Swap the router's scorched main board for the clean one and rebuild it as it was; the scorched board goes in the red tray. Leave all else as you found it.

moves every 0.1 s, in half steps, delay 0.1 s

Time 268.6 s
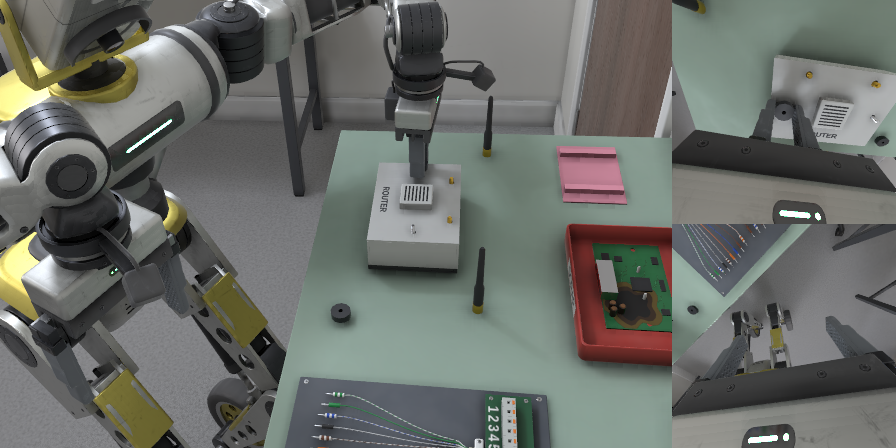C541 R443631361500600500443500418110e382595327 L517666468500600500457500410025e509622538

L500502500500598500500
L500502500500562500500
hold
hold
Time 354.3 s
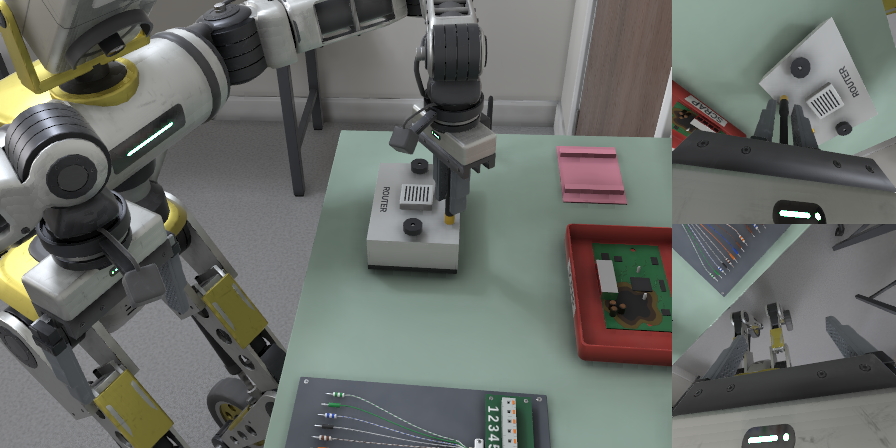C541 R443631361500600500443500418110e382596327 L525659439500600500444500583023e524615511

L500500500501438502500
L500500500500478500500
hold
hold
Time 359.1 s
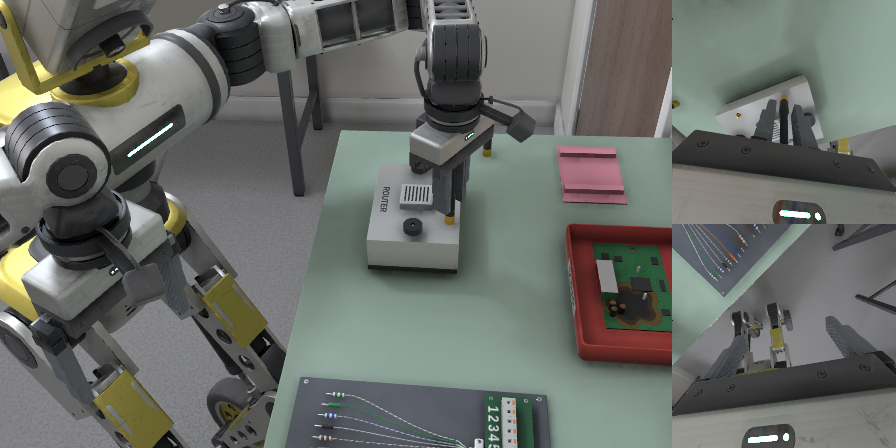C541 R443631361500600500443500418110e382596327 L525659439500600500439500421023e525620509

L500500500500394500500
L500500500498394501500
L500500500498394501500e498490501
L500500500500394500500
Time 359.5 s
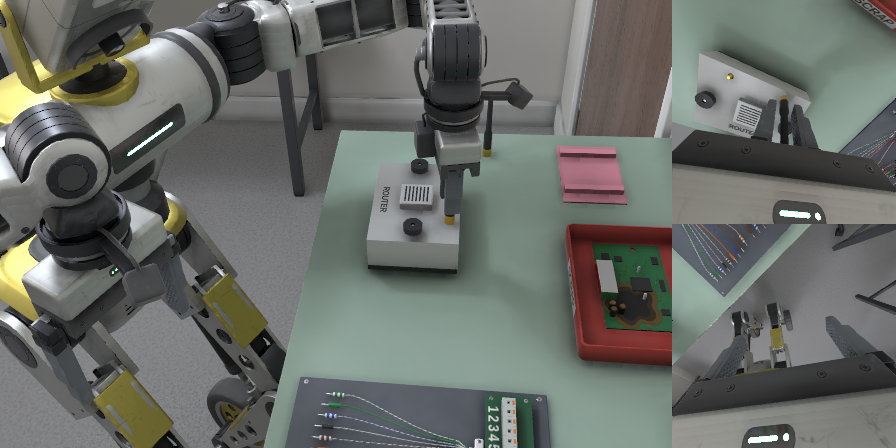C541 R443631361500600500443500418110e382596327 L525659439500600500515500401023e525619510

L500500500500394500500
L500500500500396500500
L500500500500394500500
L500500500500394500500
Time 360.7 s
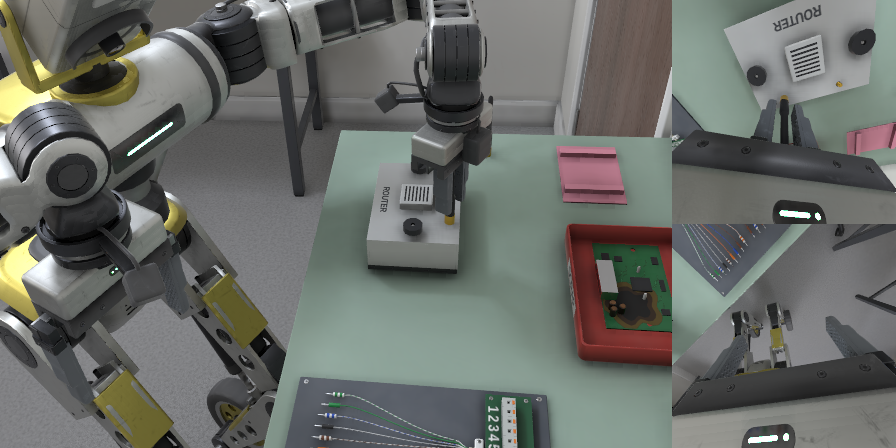C541 R443631361500600500443500418110e382596327 L525659439500600500554500584023e525616510

L501502502500394500500
L500502500500394500500
L500500500500394500500
L500500500500394500500
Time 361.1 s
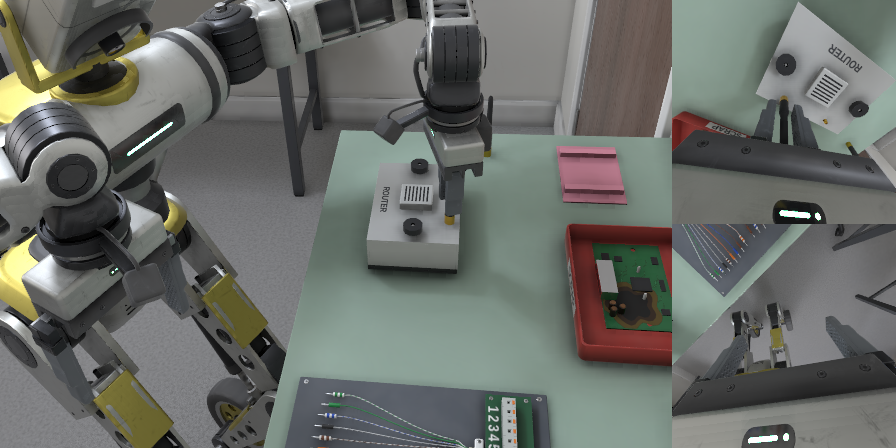C541 R443631361500600500443500418110e382596327 L525660439500600500477500597023e525616510

L500500500501394502500e499490502
L500500500498402501500
L500500500500440500500
L500500500500480500500
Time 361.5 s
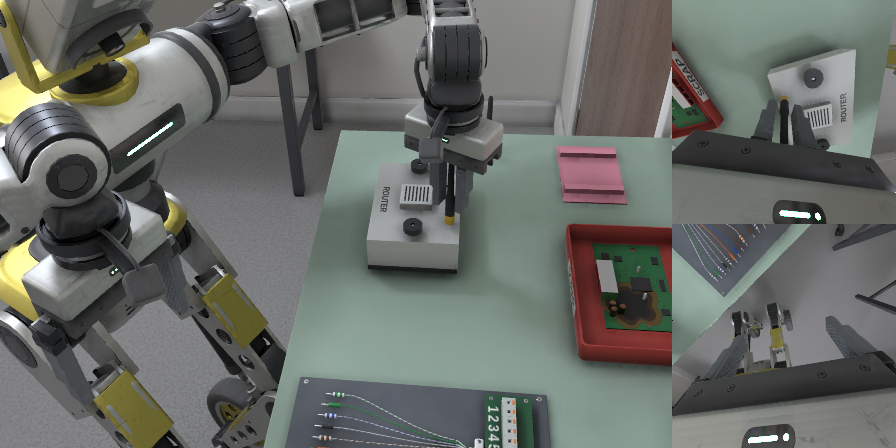C541 R443631361500600500443500418110e382596327 L525660439500600500416500554023e524614511

L500500500500496500500
hold
hold
L500500500500502500477
hold
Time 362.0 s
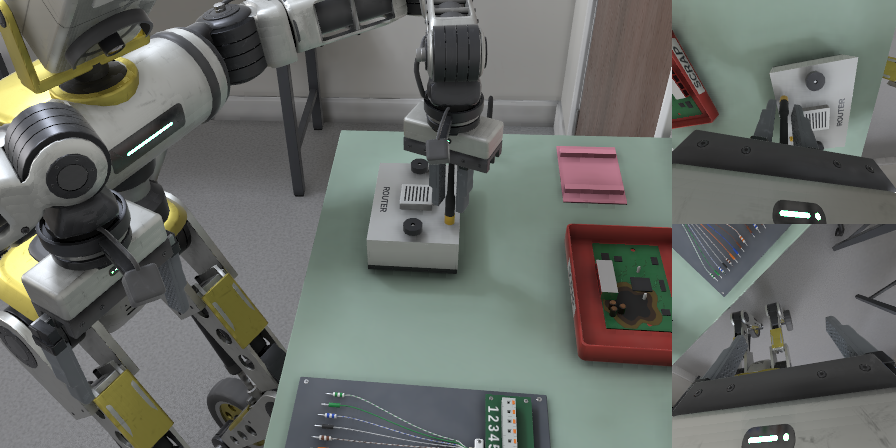C541 R443631361500600500443500418110e382596327 L525659439500600500415500553023e524614511

hold
hold
L500500500500506500500
L500500500500544500500
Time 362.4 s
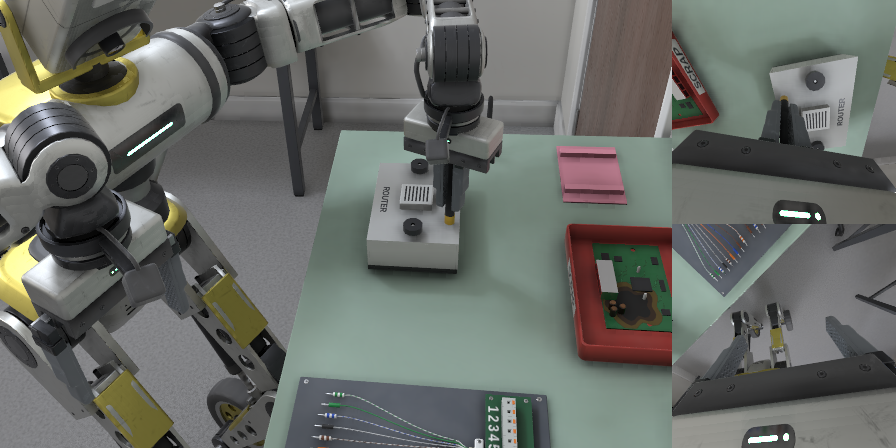C541 R443631361500600500443500418110e382596327 L525660439500600500415500553011e524614511

L500500500500584500500
L500500500500602500500
L500500500500606500500
L500500500500606500500e500500500
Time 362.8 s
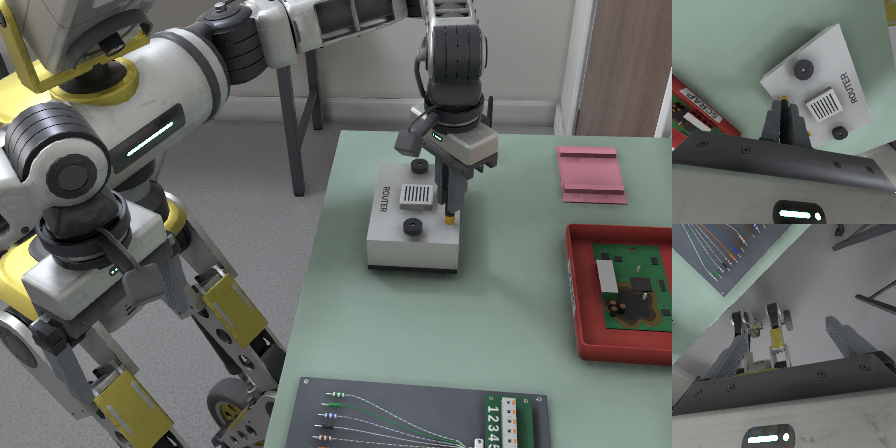C541 R443631361500600500443500418110e382596327 L525660439500600500454500589011e525616510

L500500500500606500500
L500500500500606500500
L500500500500606500500
L500500500500606500500
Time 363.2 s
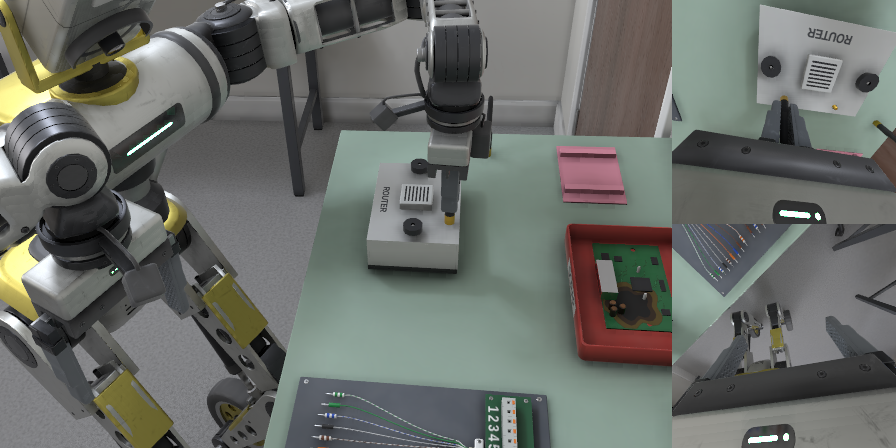C541 R443631361500600500443500418110e382596327 L525660439500600500532500595011e525616510

L500500500500606500500
L500500500500606500500e500500500
L500500500500606500500
L500500500500606500500
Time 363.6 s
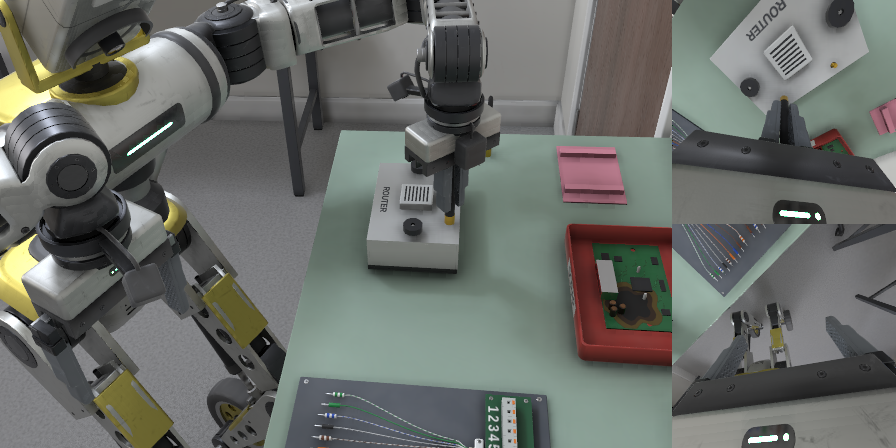C541 R443631361500600500443500418110e382596327 L525660439500600500595500533011e525617510

L500500500500606500500
L500500500500606500500e500502500
L500500500500606500500
L500500500500606500500
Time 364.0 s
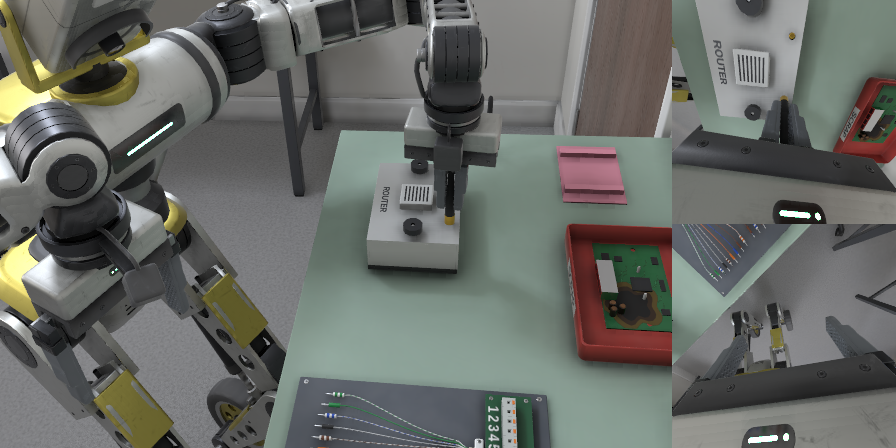C541 R443631361500600500443500418110e382596327 L525660439500600500593500464011e525618510

L500500500500606500500
L500500500500606500500e500500500
L500500500500608500500
L500500500500608500500
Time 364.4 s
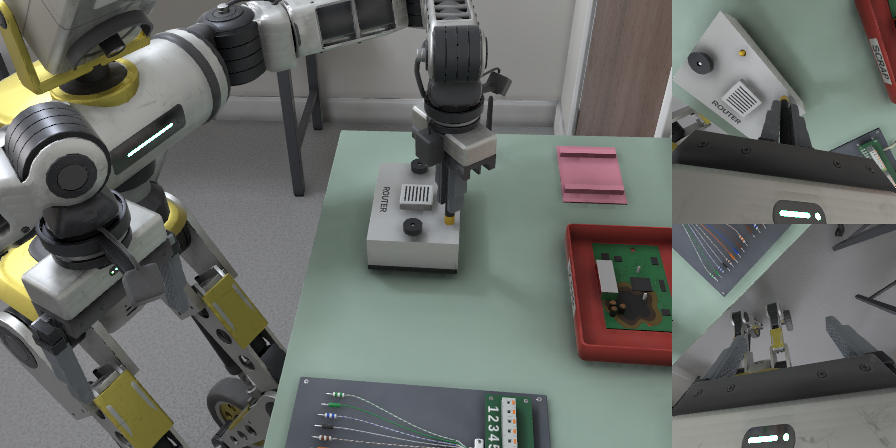C541 R443631361500600500443500418110e382596327 L525660439500600500539500408012e525619510

L500500500500606500500
L500500500500606500500
L500500500500608500500e500500500
L500500500500608500500
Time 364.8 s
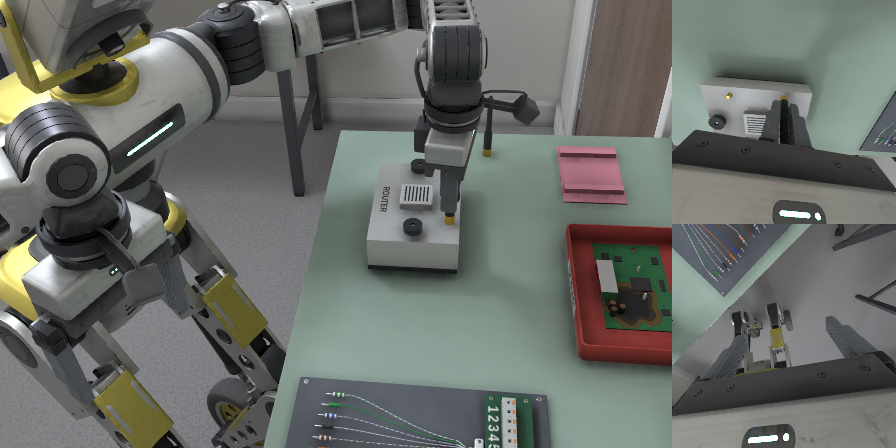C541 R443631361500600500443500418110e382596327 L525660439500600500461500408012e525620509

L500500500500600500500
L500500500500562500500
L500500500500522500500
hold
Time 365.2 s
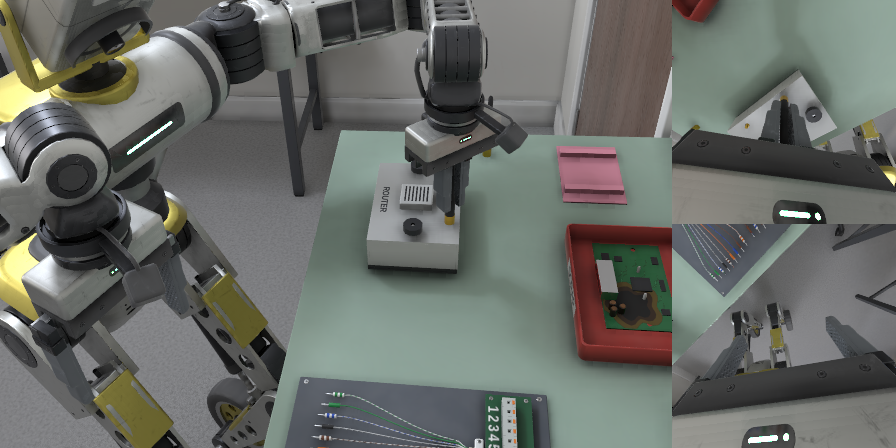C541 R443631361500600500443500418110e382596327 L525660439500600500412500452012e525621509

L500500500500502500500
hold
L500500500500502500519
hold
hold
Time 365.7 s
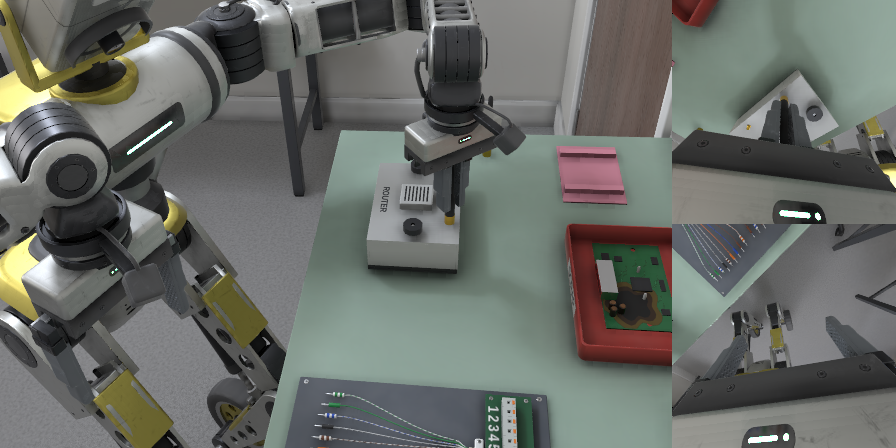C541 R443631361500600500443500418110e382596327 L525660439500600500411500454030e525621509

hold
L500496500500496500500
L500480500500482500500
L500458500500466500500
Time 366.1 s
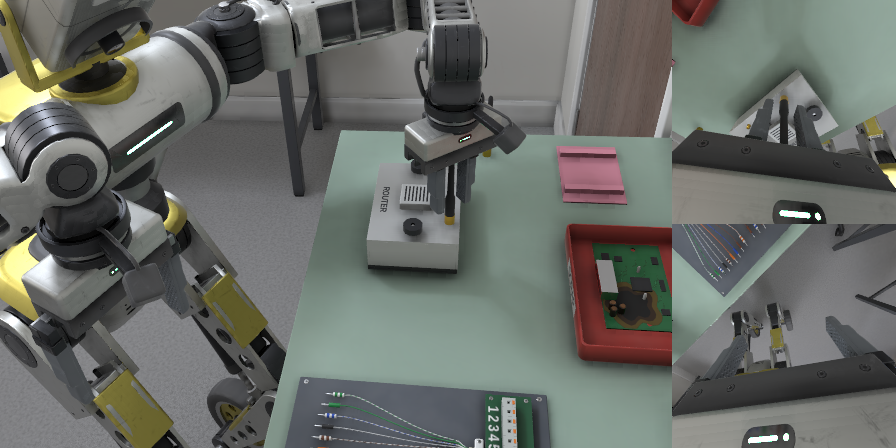C541 R443631361500600500443500418110e382596327 L525658439500600500414500448030e525620509

L500432500500444500500e499460496
L500410500500426500500e493426496
L501402504500416500500e485414500
L504412513500410500500e481428508
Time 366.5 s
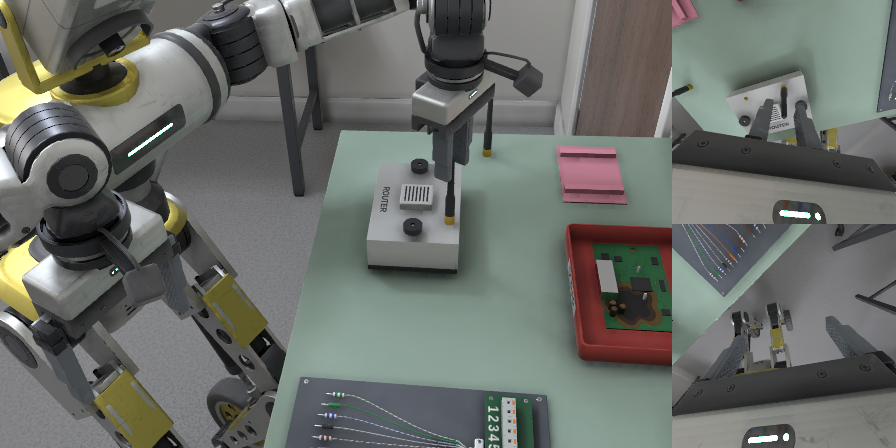C541 R443631361500600500443500418110e382596327 L525642439500600500444500417030e525611508

L517450543500408500500e480468533
L529492571500408500500e479506562
L533518586500410500500e474524576
L535528592500412500500
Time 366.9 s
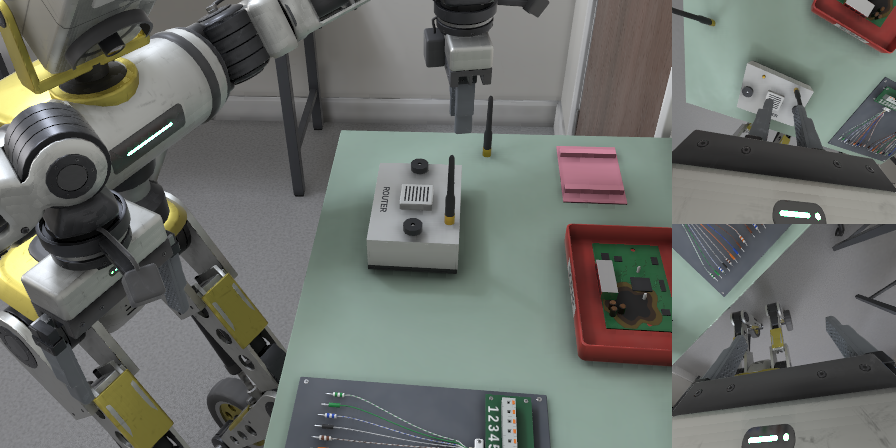C541 R443631361500600500443500418110e382596327 L529634450500600500511500401030e520603515

L535532592500414500500
L538534593500414500500
L538532593500414500500
L535530592500414500500
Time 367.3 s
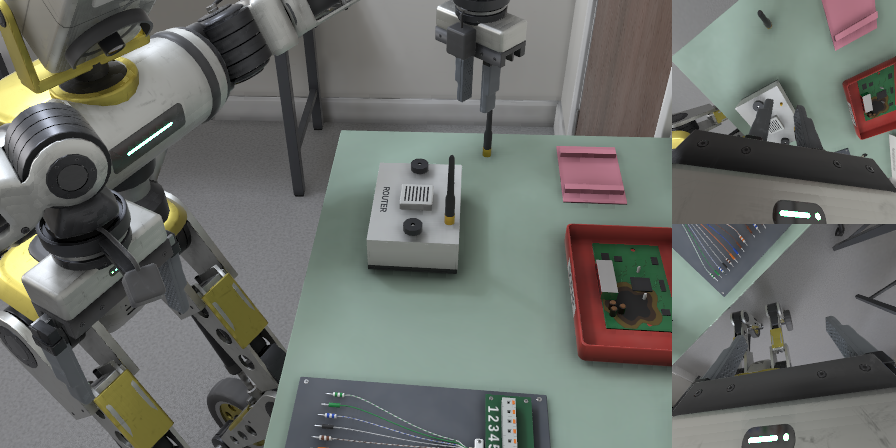C541 R443631361500600500443500418110e382596327 L538642474500600499576500435030e511613535

L534530590502416499500
L533530584502422499500
L525526566500436500500
L517522545500452500500
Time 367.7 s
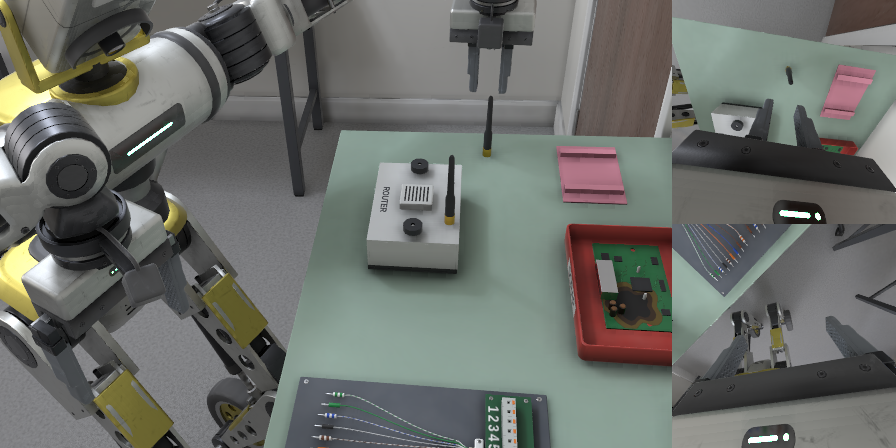C541 R443631361500600500443500418110e382596327 L545649491500600500599500488030e503619544

L509516524500470500500
L505514511500482500500
L502510501502490499500
L500506500502494499500
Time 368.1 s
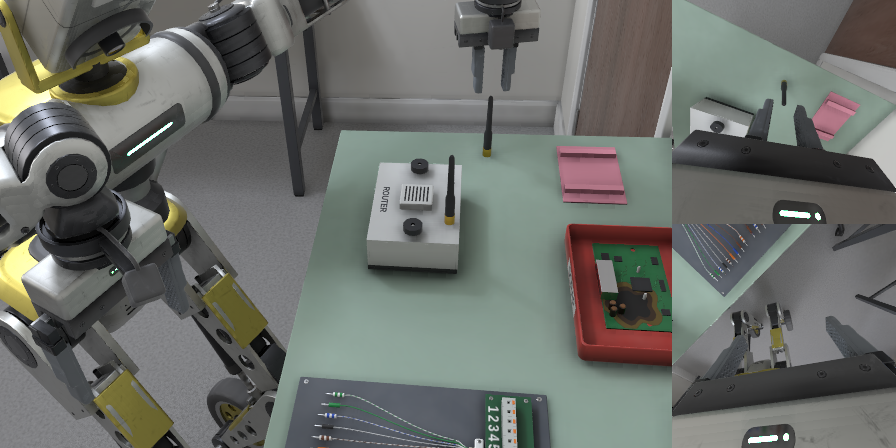C541 R443631361500600500443500418110e382596327 L547652495500600500600500505030e501620545

hold
hold
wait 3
L500520500
L500542500
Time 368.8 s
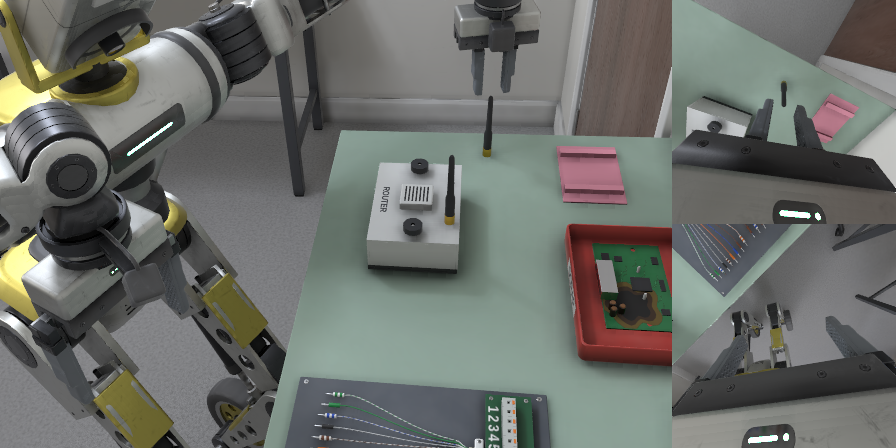C541 R443631361500600500443500418110e382596327 L547652495500600500600500506030e501620546

L500564500
L501576498
L500570500
L500552500
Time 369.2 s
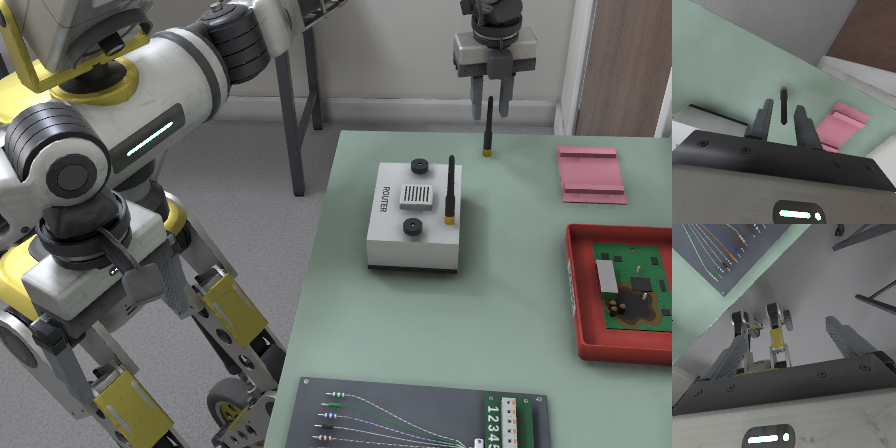C541 R443631361500600500443500418110e382596327 L547667495500600501600500506030e498622547

L500534500
L500522500
hold
L500502500
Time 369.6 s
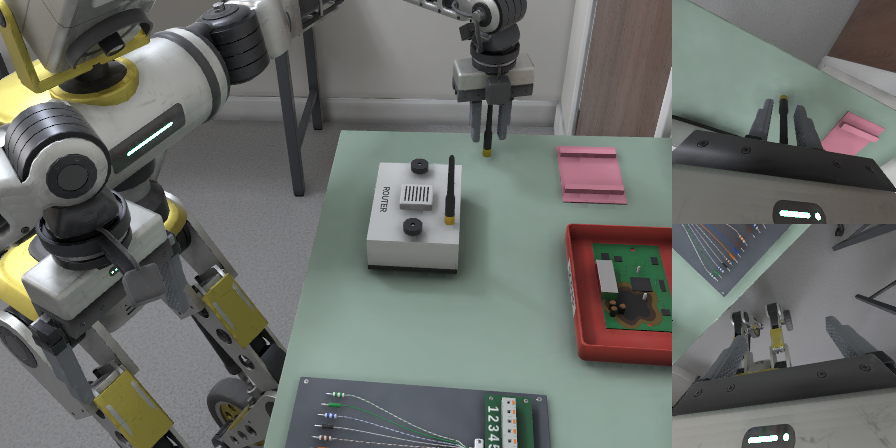C541 R443631361500600500443500418110e382596327 L547674495500600501600500506030e498622548

hold
hold
L500500500498500501478
hold
hold
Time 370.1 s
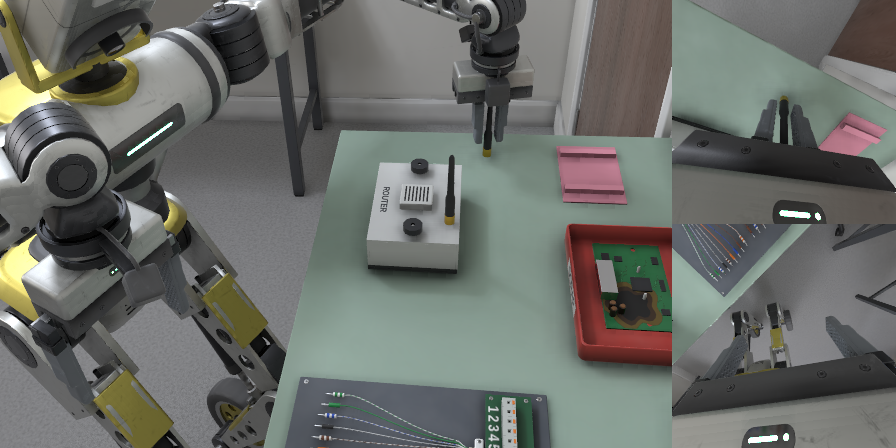C541 R443631361500600500443500418110e382596327 L547674495500600500600500506012e498622548

hold
L500488500
L500470500500500500496
L495454491500482500500
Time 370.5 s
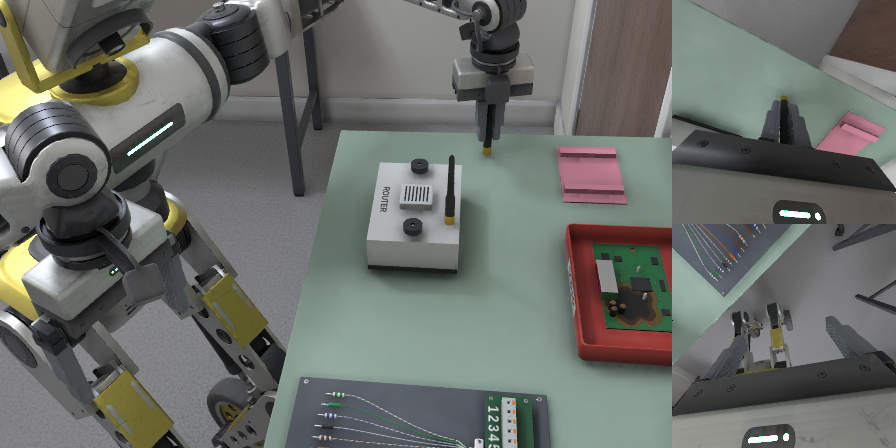C541 R443631361500600500443500418110e382596327 L547671495500600500600500506011e498622548

L488444474500450500500
L481450462500426500500
L477468457500412500500
L475482455500406500500
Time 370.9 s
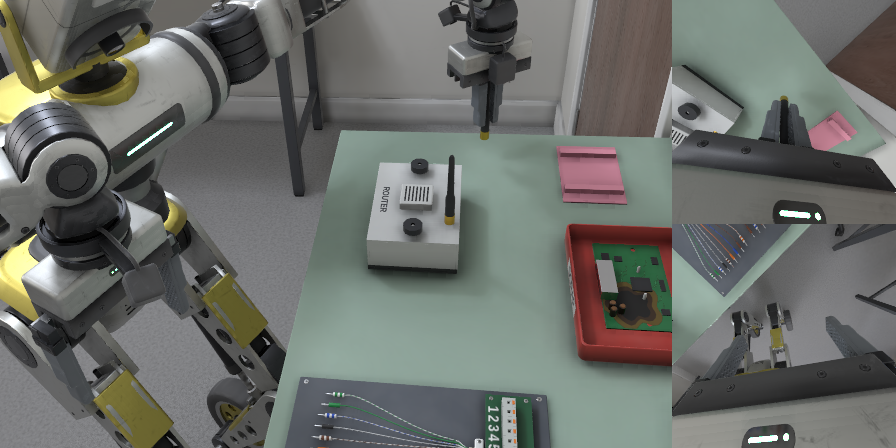C541 R443631361500600500443500418110e382596327 L543661487501600500584500554011e501621545

L475486455501402502500
L476488453501402502500
Re498500501 L476488453500402500500e521484479
L476486453500402500500e520482482
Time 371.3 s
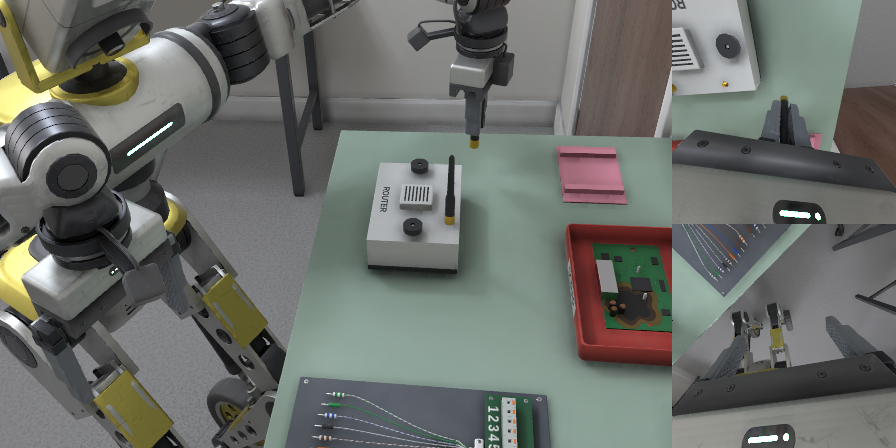C541 R443631361500600500443500418110e382596327 L538658478500600501535499594011e505619542

L476484453498402501500e520482477
L474488453498402501500
L475486455500402500500
L477490457500404500500
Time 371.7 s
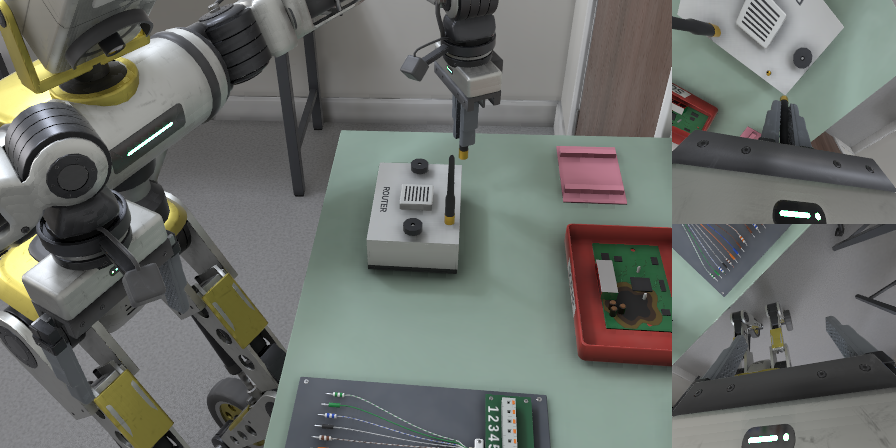C541 R443631361500600500443500418110e382596327 L532655467500600500454500589011e511615535

L480494460500408500500
L485500471500420500500
L491506482498440501500
L495508491498460501500
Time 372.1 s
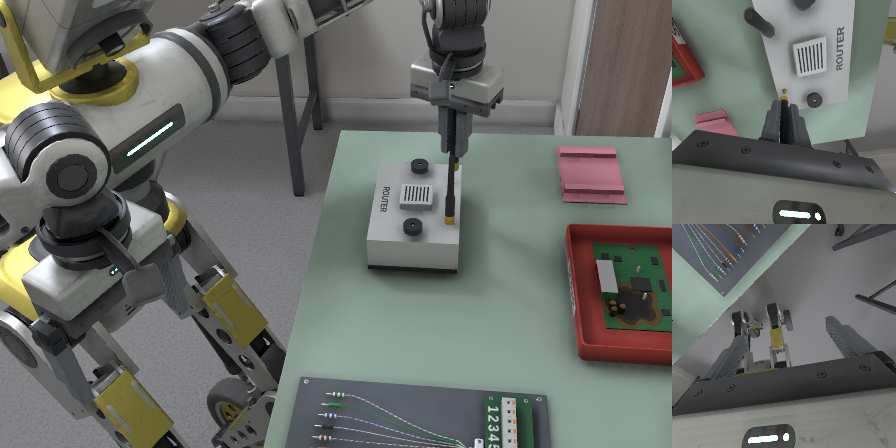C541 R443631361500600500443500418110e382596327 L529654461501600501415500552011e514613530

L497508497500476500500
L500506500500486500500
L500504500500492500500
hold
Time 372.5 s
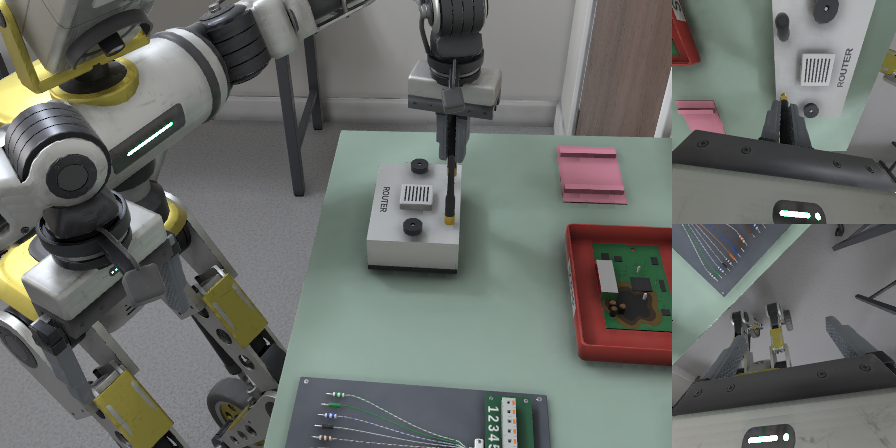C541 R443631361500600500443500418110e382596327 L528656460500600500407500537011e515613530

L500502500
hold
hold
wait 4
L500506500
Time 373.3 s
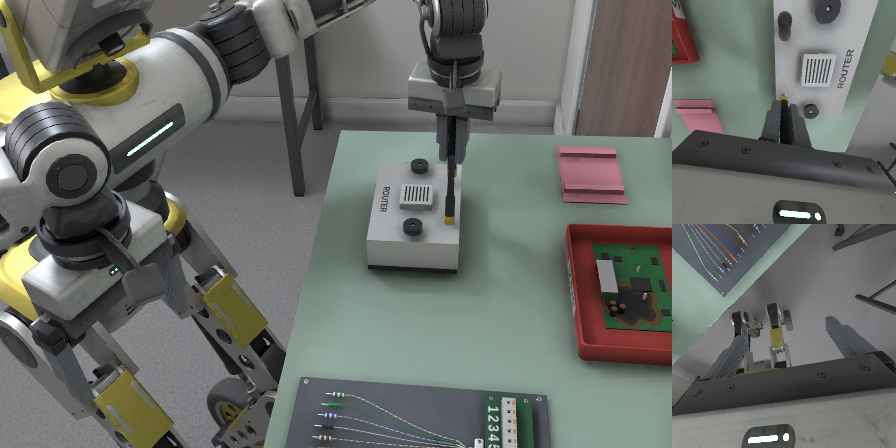C541 R443631361500600500443500418110e382596327 L528656460500600500407500536011e515613530

L502512499e499496498
L502514499
L499510498
L500508500
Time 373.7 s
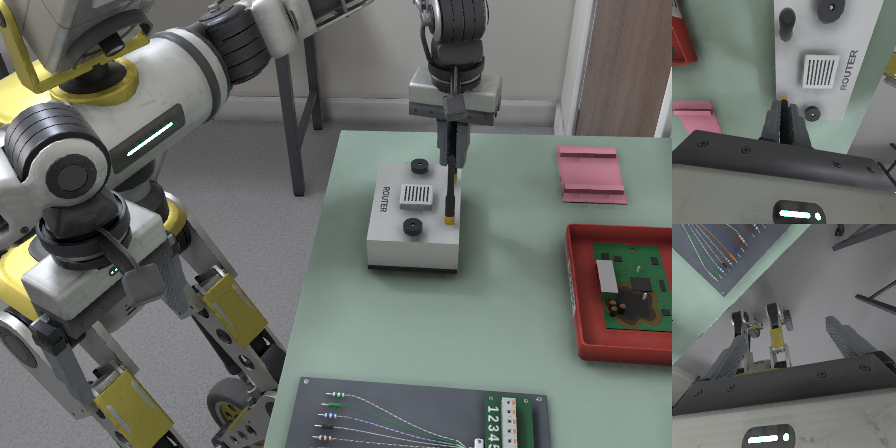C541 R443631361500600500443500418110e382596327 L528659460500600500407500536012e515613530

hold
hold
hold
L500502500500544500500
L500502500500590500500
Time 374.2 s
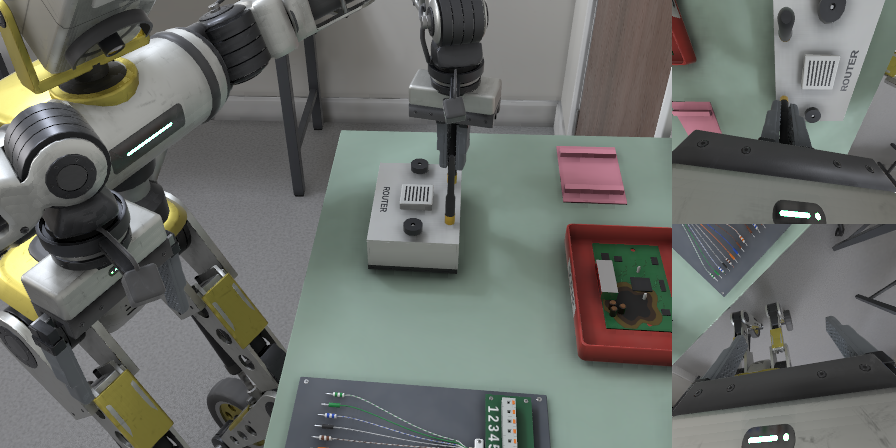C541 R443631361500600500443500418110e382596327 L528659460500600500408500540011e515613530

L500502500500606500500
L500502500500606500500
L500502500500606500500e499496498
L500502500500608500500
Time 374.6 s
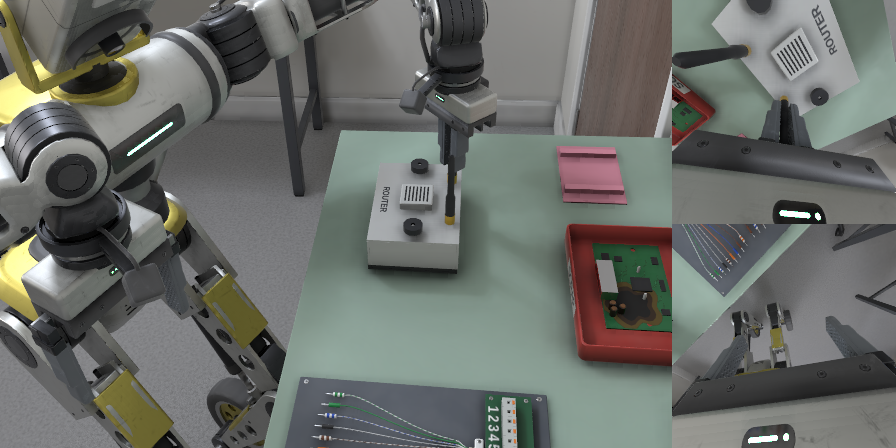C541 R443631361500600500443500418110e382596327 L528659460500600500455500589011e515614530

L499502498500608500500
L499502498500606500500
L499502498500606500500
L499502498500608500500
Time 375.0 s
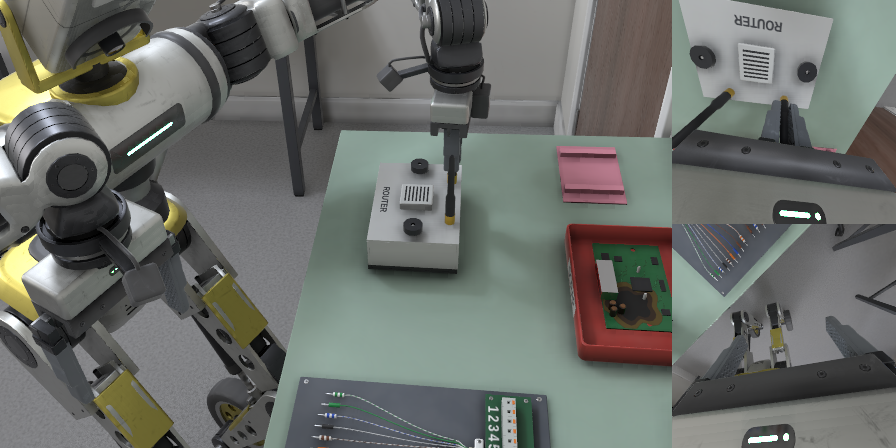C541 R443631361500600500443500418110e382596327 L528659460500600500543500590011e515615530

L499502498500608500500e500500500
L499502498500608500500
L499502498500608500500
L499502496500606500500
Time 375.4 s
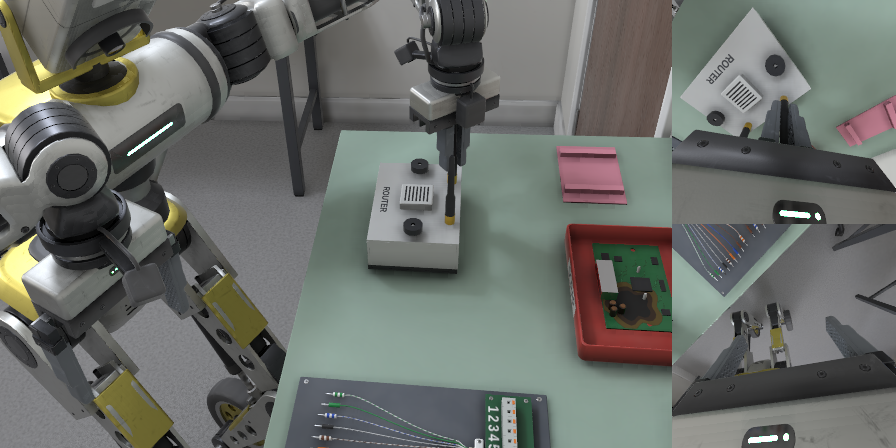C541 R443631361500600500443500418110e382596327 L528659460500600500592500539011e515615530

L497502497500606500500e500496500
L497502497500608500500
L498500499500608500500
L498500499500608500500
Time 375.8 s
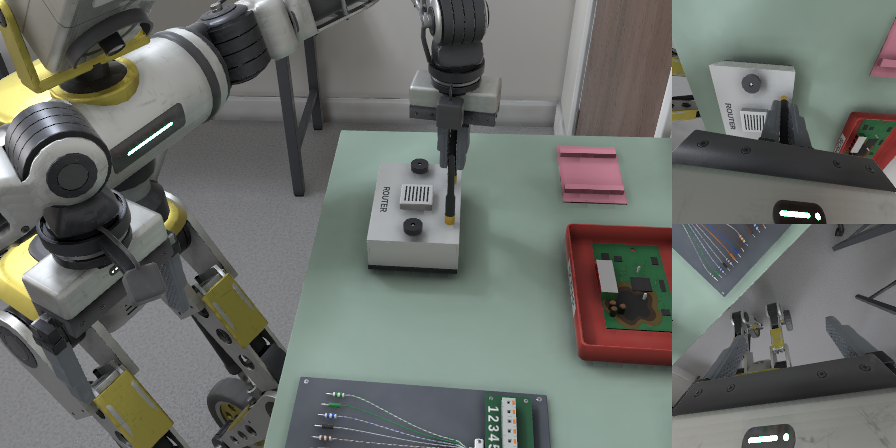C541 R443631361500600500443500418110e382596327 L528659460500600500587500451011e515615530

L498500499500608500500
L498500499500608500500
L498500499500608500500e499496502
L498500499500606500500
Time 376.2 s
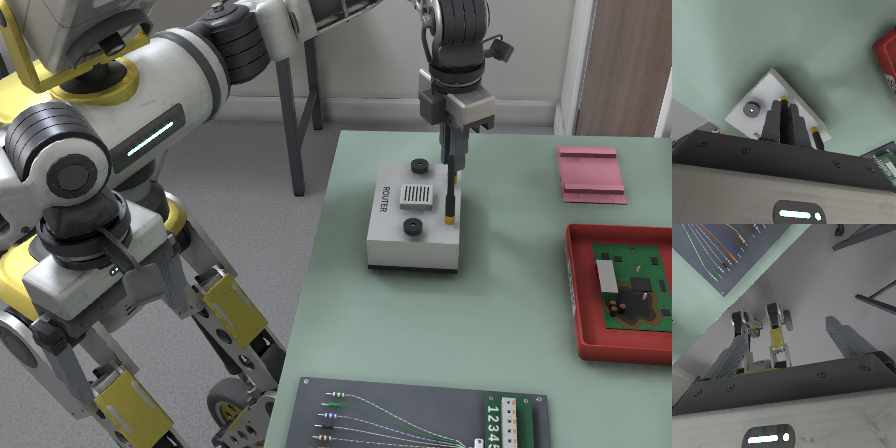C541 R443631361500600500443500418110e382596327 L528659460500600500524500403011e515615530

L498500499500606500500
L498500499500608500500
L498500501500608500500
L498500501500600500500
